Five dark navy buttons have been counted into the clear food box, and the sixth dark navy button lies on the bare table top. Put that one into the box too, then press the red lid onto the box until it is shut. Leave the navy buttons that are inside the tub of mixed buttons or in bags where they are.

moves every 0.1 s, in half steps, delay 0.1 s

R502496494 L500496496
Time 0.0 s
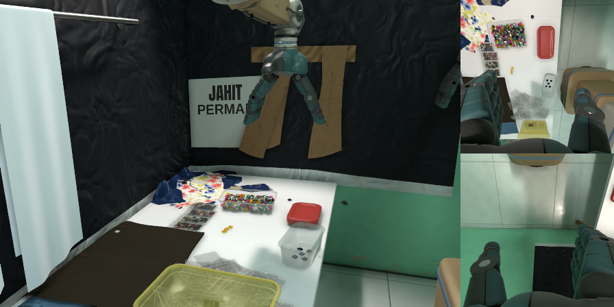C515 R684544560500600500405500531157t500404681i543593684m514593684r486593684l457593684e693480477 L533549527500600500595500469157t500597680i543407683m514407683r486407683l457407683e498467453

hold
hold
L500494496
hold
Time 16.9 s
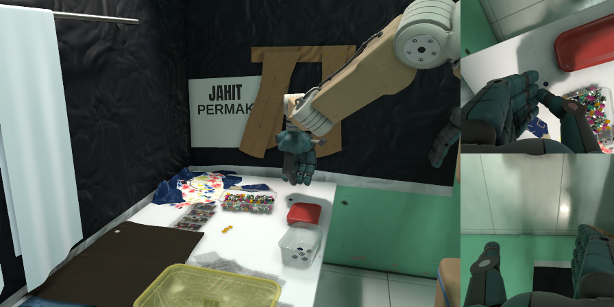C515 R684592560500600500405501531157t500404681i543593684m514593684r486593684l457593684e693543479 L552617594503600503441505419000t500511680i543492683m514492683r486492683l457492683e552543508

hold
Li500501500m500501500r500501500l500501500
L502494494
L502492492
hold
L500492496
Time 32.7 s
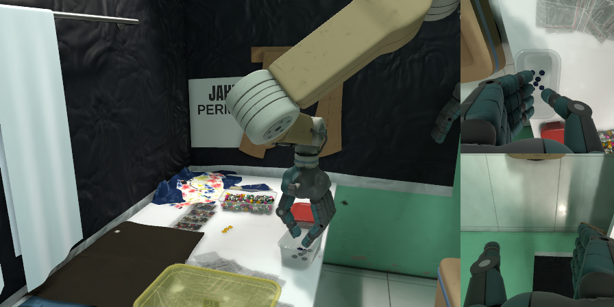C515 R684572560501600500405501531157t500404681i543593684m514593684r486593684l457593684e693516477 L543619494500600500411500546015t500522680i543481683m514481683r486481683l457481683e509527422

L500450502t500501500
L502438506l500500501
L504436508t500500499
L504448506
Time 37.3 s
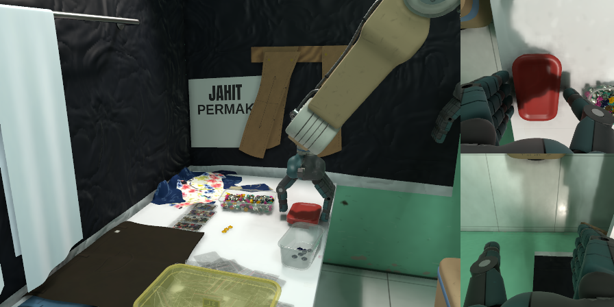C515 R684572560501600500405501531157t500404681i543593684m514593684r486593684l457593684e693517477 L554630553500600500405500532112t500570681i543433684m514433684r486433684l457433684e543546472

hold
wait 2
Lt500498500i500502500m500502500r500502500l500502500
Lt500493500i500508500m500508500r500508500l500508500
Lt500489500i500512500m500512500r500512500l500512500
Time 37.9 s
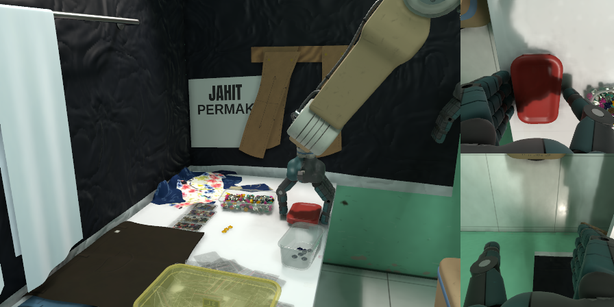C515 R684572560501600500405501531157t500404681i543593684m514593684r486593684l457593684e693517477 L554630553500600500405500532108t500569681i543435684m514435684r486435684l457435684e543546472

Lt500489500i500512500m500512500r500512500l500512500
Lt500489500i500512500m500512500r500512500l500512500
Lt500496500i500501500m500501500r500501500l500501500
Lt500484500i500504500m500504500r500504500l500504500
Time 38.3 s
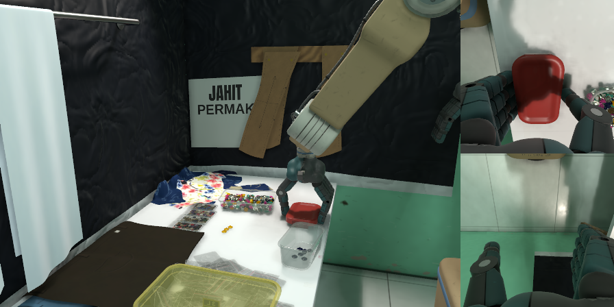C515 R684572560501600500405501531157t500404681i543593684m514593684r486593684l457593684e693517477 L554630553500600500405500532094t500563680i543444684m514444684r486444684l457444684e543546472

Lt500471497i500509499m500509499r500509499l500509499
Lt500467496i500512499m500512499r500512499l500512499
Lt500467496i500514499m500514499r500514499l500514499
Li500516499m500516499r500516499l500516499
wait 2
L500474498
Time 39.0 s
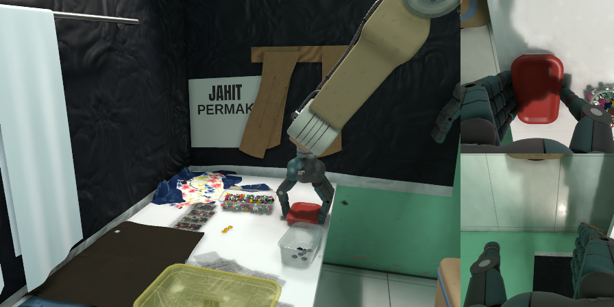C515 R684572560501600500405501531157t500404681i543593684m514593684r486593684l457593684e693517477 L554630553500600500405500532091t500560680i543443684m514443684r486443684l457443684e543546472

L500450498
L500428498
L498418494
L496422476500502500500
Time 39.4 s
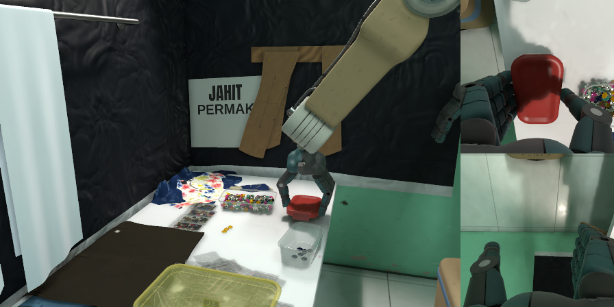C515 R684572560501600500405501531157t500404681i543593684m514593684r486593684l457593684e693516477 L554619553500600500405500532091t500560680i543443684m514443684r486443684l457443684e537543471

L492440452500504502500
L486466428500504504500
R500496496 L482486410500506504500
L482498402498506504500
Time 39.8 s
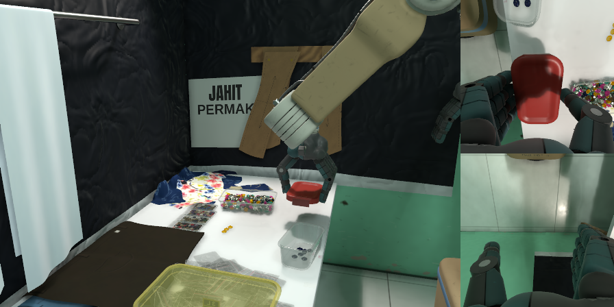C515 R684572560501600500405501531157t500404681i543593684m514593684r486593684l457593684e693516477 L553609543498600501406498534091t500560680i543443684m514443684r486443684l457443684e528540464

L482500400498506504500
L482500402498508504500
L482500400498508504500
L482500402500506504500
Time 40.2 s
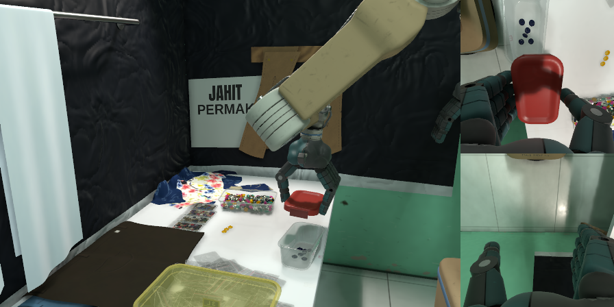C515 R684572560500600500405501531157t500404681i543593684m514593684r486593684l457593684e693516477 L549609520494600501408494540091t500560680i543443684m514443684r486443684l457443684e516535442

L482500404498506504500
L482500406498506504500
L484498414498506504500
L488498430498506504500
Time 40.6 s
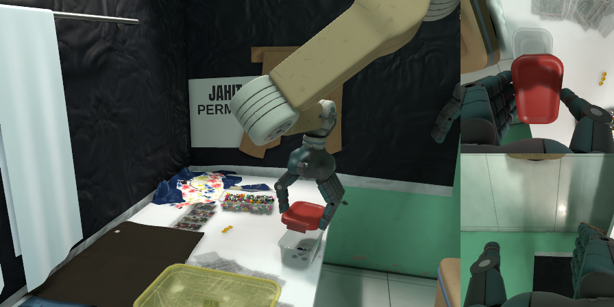C515 R684572560501600500405501531157t500404681i543593684m514593684r486593684l457593684e693516477 L545610499491600502411491544091t500560680i543443684m514443684r486443684l457443684e509527426

L492498452
L496498474
hold
hold
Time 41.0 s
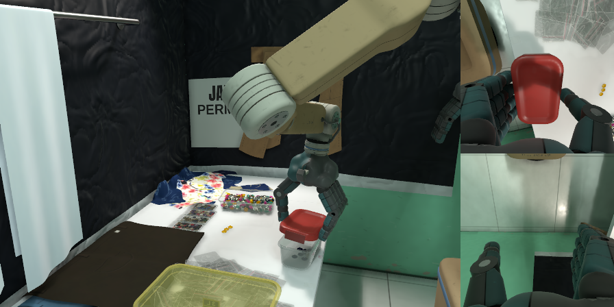C515 R684572560501600500405501531157t500404681i543593684m514593684r486593684l457593684e693516477 L544610490490599501412491546091t500560680i543443684m514443684r486443684l457443684e508524421

L500512498
L498524498
L494522496
L490510496
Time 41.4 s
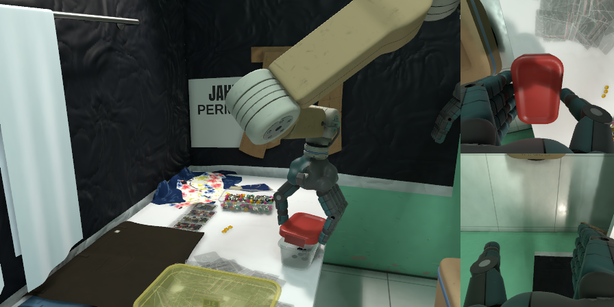C515 R684572560501600500405501531157t500404681i543593684m514593684r486593684l457593684e693516477 L543614490490599501412491546091t500560680i543443684m514443684r486443684l457443684e510528420

L486504494
L486500494
L490498494502500498500
L494500496
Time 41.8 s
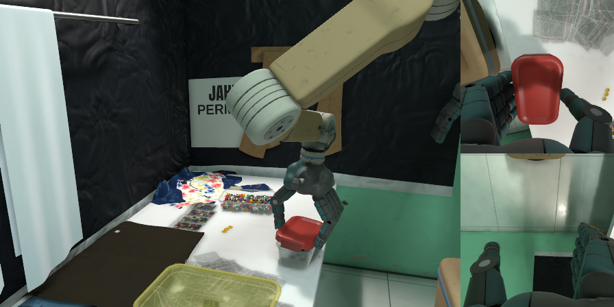C515 R684572560501600500405501531157t500404681i543593684m514593684r486593684l457593684e693516477 L541615490490600501412491546091t500560680i543443684m514443684r486443684l457443684e509526419

L498500498500500496500
L498500498500500496500
L498500498500500496500
L498502498502500496500
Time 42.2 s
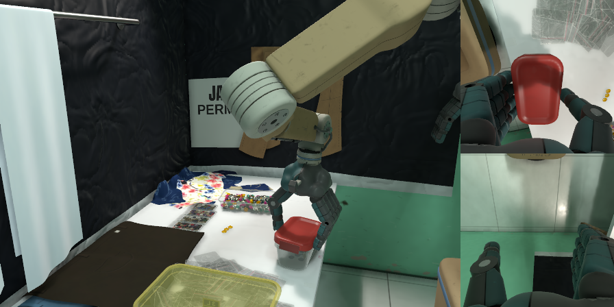C515 R684572560501600500405501531157t500404681i543593684m514593684r486593684l457593684e693516477 L540616489493600503412493546091t500560680i543443684m514443684r486443684l457443684e507523419

L498502498502500496500
L498500498500500496500
L498500498500500496500
L498502498500500496500
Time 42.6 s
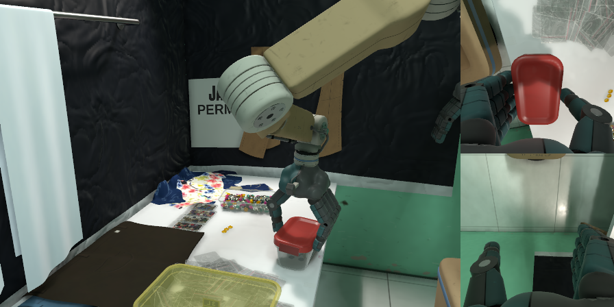C515 R684572560501600500405501531157t500404681i543593684m514593684r486593684l457593684e693516477 L540616490497600504411495546091t500560680i543443684m514443684r486443684l457443684e505520418

L498502498500500496500
L498502498500500496500
L498502498500500496500
L498504498498500496500
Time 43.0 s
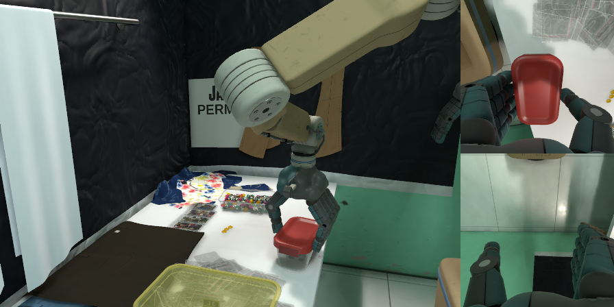C515 R684572560501600500405501531157t500404681i543593684m514593684r486593684l457593684e693516477 L539617489500600506411498546091t500560680i543443684m514443684r486443684l457443684e504518418

L498510500
L498514498498500498500
hold
hold
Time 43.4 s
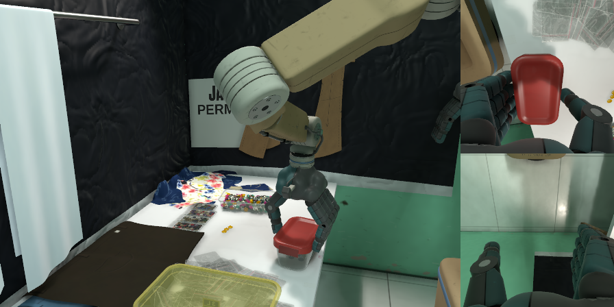C515 R684572559500600500405500531157t500404681i543593684m514593684r486593684l457593684e693516478 L539617489501600506412498547091t500560680i543443684m514443684r486443684l457443684e504518418

hold
L500512498
hold
hold
L500510498498500498500
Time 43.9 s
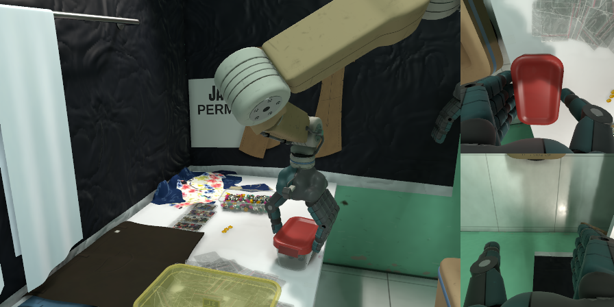C515 R684572559501600500405501531157t500404681i543593684m514593684r486593684l457593684e693516478 L539617489500600507412497547091t500560680i543443684m514443684r486443684l457443684e504518417

L500508498
L500504498498498500500
L500502498498498502500
L502500498498500502500
